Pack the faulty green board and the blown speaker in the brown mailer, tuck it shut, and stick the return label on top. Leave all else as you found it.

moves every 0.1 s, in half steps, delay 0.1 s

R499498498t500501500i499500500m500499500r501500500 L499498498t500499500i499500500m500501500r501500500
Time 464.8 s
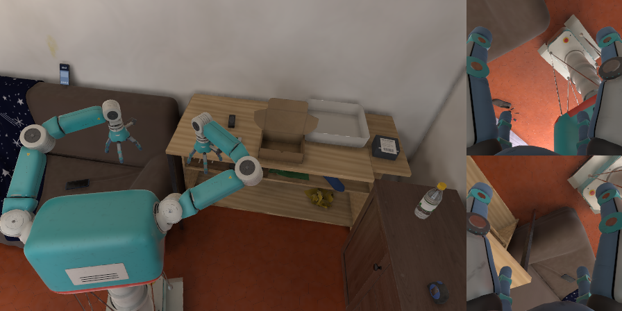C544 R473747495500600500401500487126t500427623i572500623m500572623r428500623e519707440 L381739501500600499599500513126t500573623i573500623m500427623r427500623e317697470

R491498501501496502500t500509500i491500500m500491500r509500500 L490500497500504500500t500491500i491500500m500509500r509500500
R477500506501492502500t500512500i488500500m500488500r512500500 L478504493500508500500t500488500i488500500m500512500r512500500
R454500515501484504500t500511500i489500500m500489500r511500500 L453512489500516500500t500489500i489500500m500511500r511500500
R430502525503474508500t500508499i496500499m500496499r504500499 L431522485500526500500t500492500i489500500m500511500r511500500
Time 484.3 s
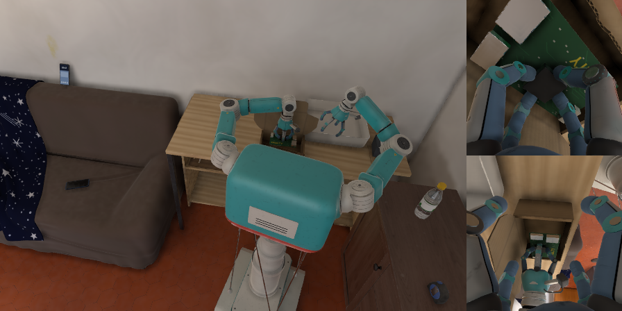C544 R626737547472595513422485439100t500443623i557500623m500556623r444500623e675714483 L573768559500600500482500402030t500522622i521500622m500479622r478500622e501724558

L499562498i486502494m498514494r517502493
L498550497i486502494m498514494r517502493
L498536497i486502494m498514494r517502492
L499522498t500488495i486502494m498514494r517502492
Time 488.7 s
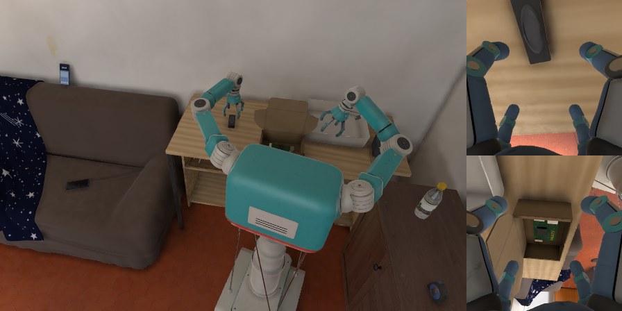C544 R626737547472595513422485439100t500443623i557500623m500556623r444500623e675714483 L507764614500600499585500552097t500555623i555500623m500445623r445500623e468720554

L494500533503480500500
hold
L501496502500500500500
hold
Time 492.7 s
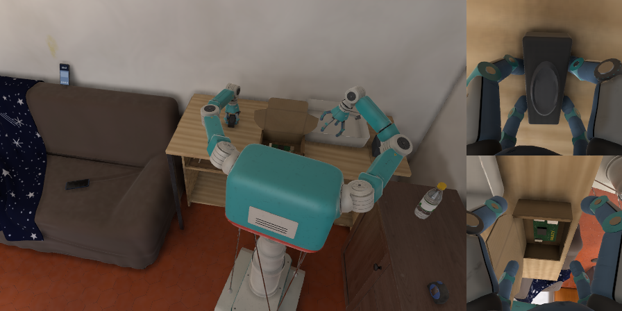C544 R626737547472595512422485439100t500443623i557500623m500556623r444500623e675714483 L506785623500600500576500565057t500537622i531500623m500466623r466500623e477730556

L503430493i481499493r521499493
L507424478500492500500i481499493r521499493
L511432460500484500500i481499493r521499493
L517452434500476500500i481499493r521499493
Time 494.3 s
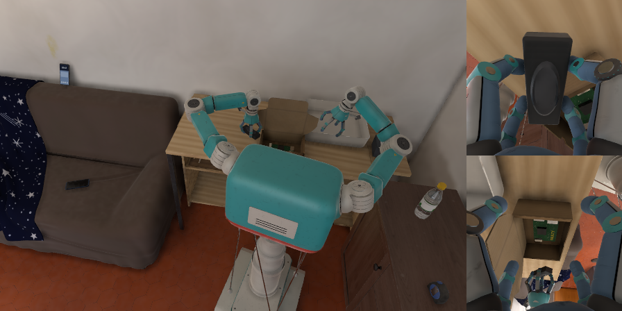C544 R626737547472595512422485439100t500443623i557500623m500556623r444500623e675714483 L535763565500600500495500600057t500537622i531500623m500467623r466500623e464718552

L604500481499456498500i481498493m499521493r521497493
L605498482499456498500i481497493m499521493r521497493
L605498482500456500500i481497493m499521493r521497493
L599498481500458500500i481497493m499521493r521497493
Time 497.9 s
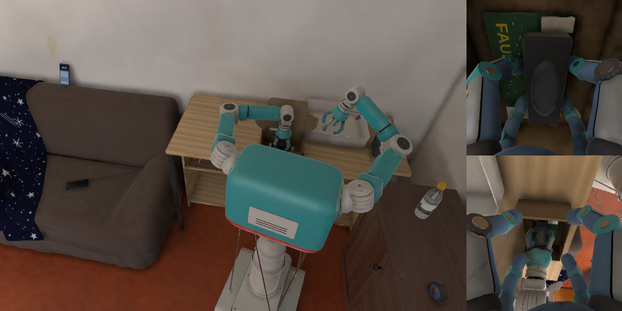C544 R626737547472595513422485439066t500460623i540500623m500539623r461500623e675714483 L573782560500600500443501582057t500537623i532500623m500467623r466500623e500729558

Lt500501500i501500500m500499500r499500500
Lt500503500i502500500m500498500r498500500
Lt500504500i503500500m500497500r497500500
Lt500504500i504500500m500496500r496500500
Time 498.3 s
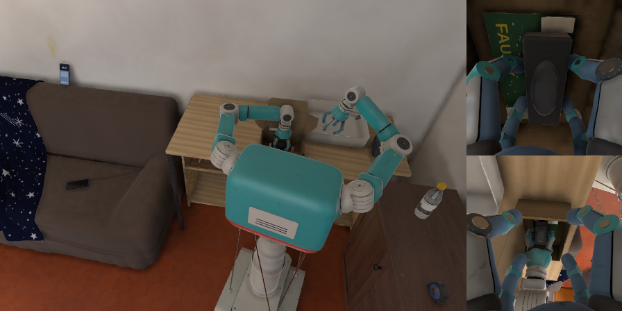C544 R626737547472595513422485439066t500460623i540500623m500539623r461500623e675714483 L573782560500600500443501582063t500540623i534500623m500464624r463500623e500729558

hold
Lt500499500i503500500m500497500r497500500
Li504500500m500497500
Lt500499500i504500500
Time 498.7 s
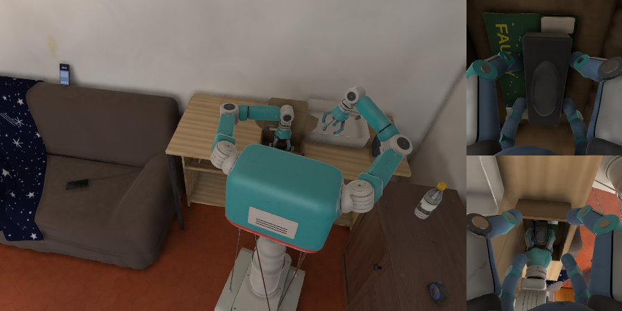C544 R626737547472595513422485439066t500460623i540500623m500539623r461500623e675714483 L573782560500600500443500582068t500542623i538500623m500461624r460500623e500729558

L500494500r499500500
L500488500
L500474497
L499452496
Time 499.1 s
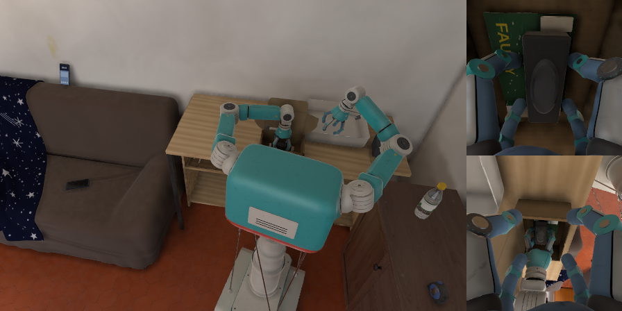C544 R626737547472595513422485439066t500460623i540500623m500539623r461500623e675714483 L573781560500600499443500582069t500541623i541500623m500459624r459500623e500728558

L498432494
L498418490
L498422487
L496440488
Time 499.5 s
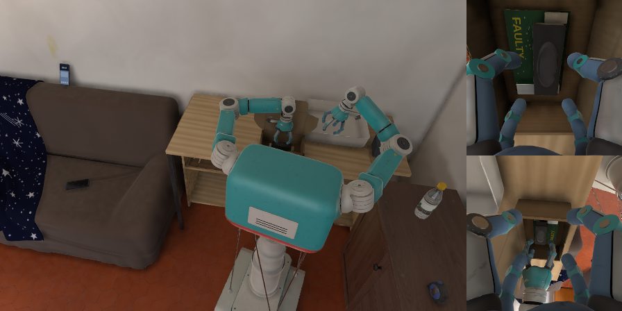C544 R626737547472595513422485439066t500460623i540500623m500539623r461500623e675714483 L573766559500600500443500582069t500541623i541500623m500459624r459500623e500722558

L497464492
L499484496
hold
hold
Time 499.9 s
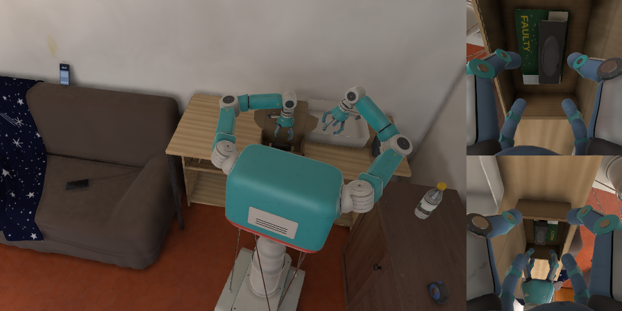C544 R626737547472595513422485439066t500460623i540500623m500539623r461500623e675714483 L573760558500600500443500582069t500541623i541500623m500459624r459500623e501717558

hold
B499500505
B495500518
L496496498 B490500537
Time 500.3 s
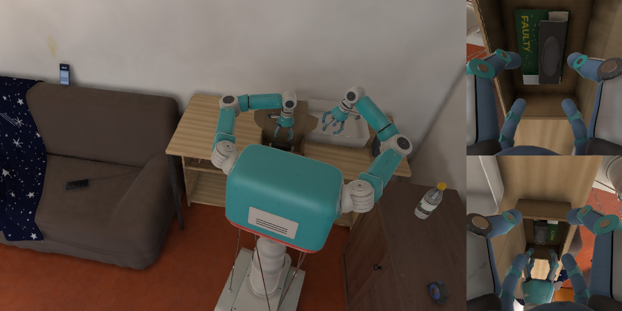C544 R625737547472595512423485439066t500460623i540500623m500539623r461500623e675714483 L572760558500600500443500582069t500541623i541500623m500459624r459500623e501717558

R494494495 B486501552
B484502560
B485504563
R501500502 L498500501 B488505558
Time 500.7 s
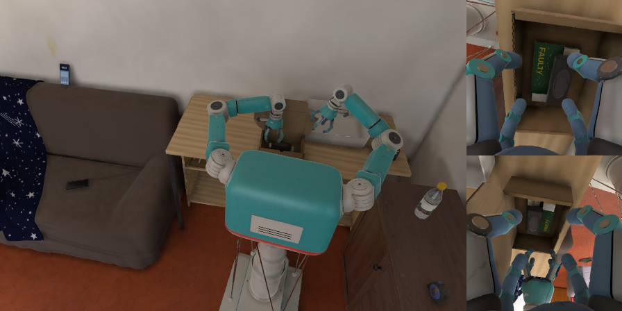C544 R610737549470595509431485429066t500460623i540500623m500539623r461500623e669714491 L556760552500600500433500574069t500541623i541500623m500459624r459500623e487717545

L498500501 B492507543
B496509523
hold
R503496498 L503496498
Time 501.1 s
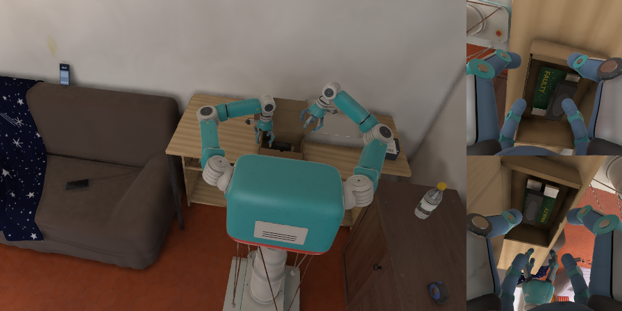C544 R600737552470595506438485423066t500460623i540500623m500539623r461500623e663714500 L545760550500600500426500567069t500541623i541500623m500459624r459500623e476717534

hold
hold
hold
L500498500
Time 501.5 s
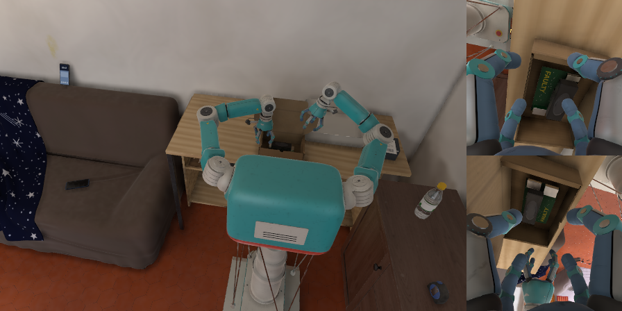C544 R600737551470595506438485423066t500460623i540500623m500539623r461500623e663714500 L545760549500600500426500567069t500541623i541500623m500459624r459500623e476717533

hold
hold
hold
R511494502500502500500t500505500i494500500m500494500r506500500 L496488508502510499500t500494500i494500500m500506500r506500500 B500500500
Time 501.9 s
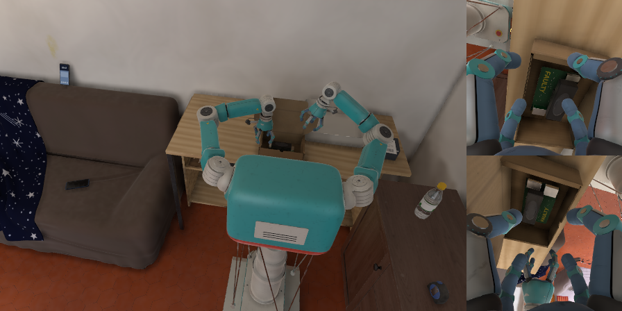C544 R600737551470595506438485423066t500460623i540500623m500539623r461500623e663714500 L545760549500600500426500567069t500541623i541500623m500459624r459500623e476717533

R527490508499504498500t500512500i488500500m500488500r512500500 L492476516503522498500t500488500i488500500m500512500r512500500
R548482513499506498500i488500500m500488500r512500500 L485460530504536495500t500488500i488500500m500512500r512500500
R565478520497508500500t500503500i494500499m500494499r506500499 L481446543504550495500t500499500i497500499m500503499r502500499
R567478533496514498500t500513495i479500492m500480492r520500492 L477438551505558494500t500494498i490500497m500510497r509500497
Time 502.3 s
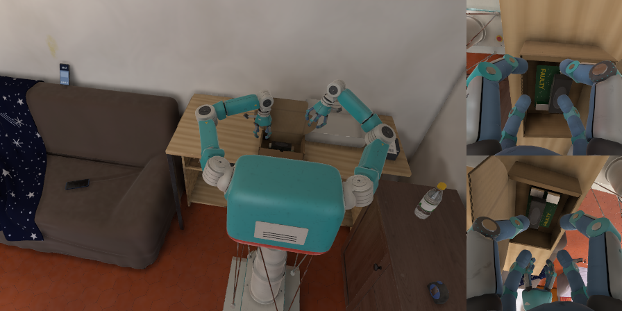C544 R608735554470595506435485425045t500471623i530500623m500530623r470500623e664713499 L543754555503600501441501581048t500530623i531500623m500469624r469500623e474715533

R557482546494518495500t500503500i495500499m500495499r505500499 L476436553507562493500t500499500i498500500m500502500r501500500
R533488557494520495500t500513496i483500494m500483494r517500494 L475436554507564493500t500493499i491500498m500510498r509500498
R513494564492522496500t500496503i507500504m500507504r493500504 L476438553507564493500t500490497i487500496m500514495r514500496
R502498552494520495500t500496502 L481448550508564494500t500500501i499500500m500501500r500500501
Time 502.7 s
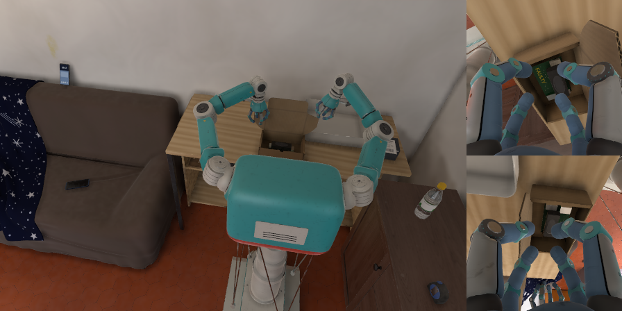C544 R618732565474596505425483436024t500479621i517500619m500517619r483500619e661710501 L538741567510599503483499599039t500527622i525500622m500475622r474500622e473710532

R497498534497514495500i510500504 L487462544508564494500t500497499i495500499m500505499r505500499
R497498517499508498500 L494474536507566493500t500504502i507500503m500492503r493500503
L499484533507566493500
L500490534507564493500m500494502
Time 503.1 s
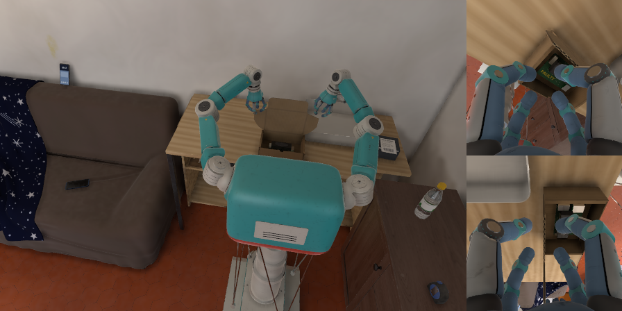C544 R618732571476597504420483443039t500473623i526500623m500526623r474500623e651707505 L536734576517599502530493595034t500525622i522500622m500478622r477500622e475707532

L500492534507564493500
L500492532507562493500
L501492529508556494500
L499494520507544495500
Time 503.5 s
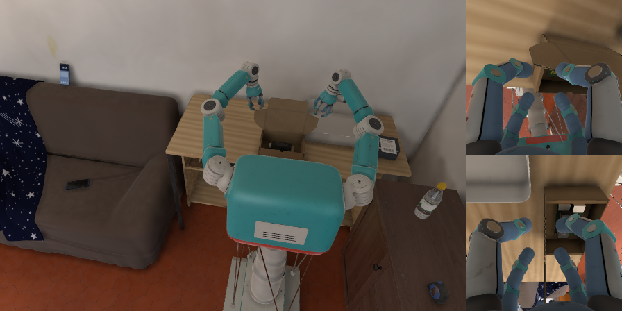C544 R618732572476597504420483443039t500473623i526500623m500526623r474500623e651707505 L537732584522597497569486571039t500526623i526500623m500474623r473500623e482707533

L499496513505528497500
L499496506502514499500
hold
L500496497
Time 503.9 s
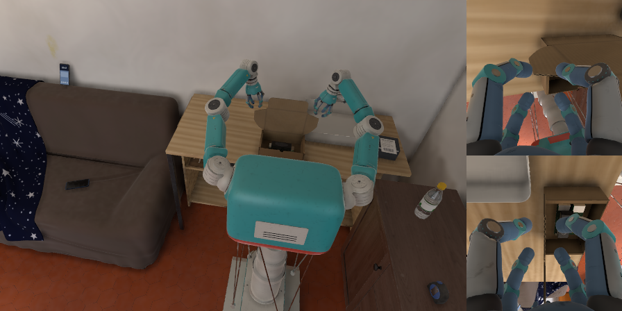C544 R618732572476597504420483443039t500473623i526500623m500526623r474500623e651707505 L537732587524597495580483557039t500526623i526500623m500474623r473500623e487706533

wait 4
L500496497
hold
hold
R499504498t500505500i495500500m500495500r505500500 L502506496t500496500i496500500m500505500r505500500
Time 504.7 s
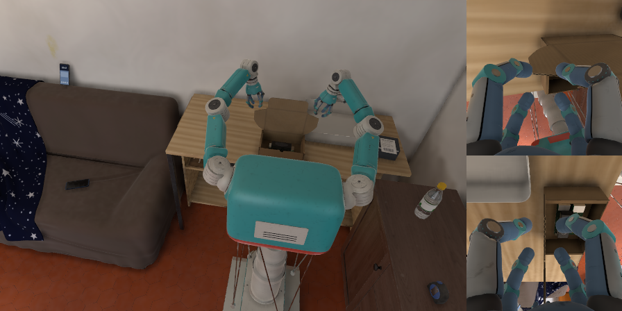C544 R618732571476597504420483443039t500473623i526500623m500526623r474500623e651707505 L537732587523597495580483557039t500526623i526500623m500474623r473500623e487705533

R494514499 L504516495
R492530499t500505500i495500500m500494500r506500500 L507530493502502499500t500496500i496500500
R489542498t500505500i495500500m500494500r506500500 L510538493t500496500i495500500m500505500r505500500
R489542498t500505500i495500500m500494500r506500500 L509540491t500496500m500505500r505500500
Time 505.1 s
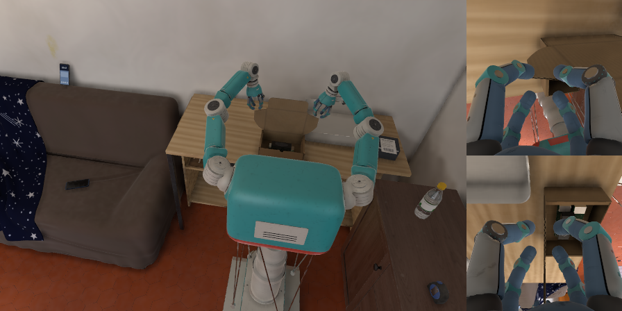C544 R617736572476597504420483443031t500478623i522500623m500522623r478500623e652709505 L538736586524597496581483557032t500523623i523500623m500478623r477500623e485708533

R489536498t500505500i495500500m500494500r506500500 L509534491t500496500i495500500m500505500r505500500
R493524497t500505500i494500500m500494500r506500500 L505522494t500496500i495500500m500505500r505500500
R496512498t500505500i494500500m500494500r506500500 L502512496t500496500i495500500m500505500r505500500
R499502498t500505500i494500500m500494500r506500500 Lt500496500i495500500m500505500r505500500
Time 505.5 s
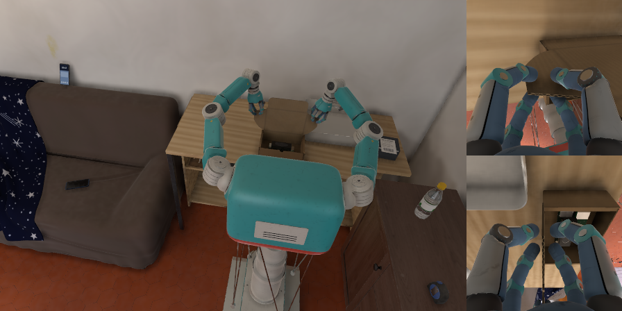C544 R615745572476597504420483443018t500484623i517500623m500516624r484500624e653714505 L540744585524597496581483556022t500518623i518500623m500483623r482500623e483713534

Rt500505500i494500500m500494500r506500500 L500498497t500496500i495500500m500505500r505500500
Rt500505499i494500499m500494499r506500499 Lt500496500i495500500m500505500r505500500
R500498497500502500500t500505500i494500499m500493499r505500499e505494497 L500496497500498500500t500496500i495500500m500505500r505500500e500498500
R499498496500508500500t500501500m500498499r501500499 L501496494500494500500t500496500i495500500m500506500r506500500e494504499
